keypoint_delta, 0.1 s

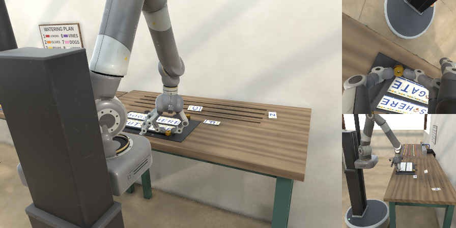R -44 492 990, -12 99 0, -99 -12 1, 20, tips 0 -23 158, 30 109 169, 0 20 159, -30 109 168. Base. Camera 1382, -2 38 92, 100 6 0

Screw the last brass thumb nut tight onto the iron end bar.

R498502495485498502520502524t500518490i500492505m500471482r500493504 B500500500
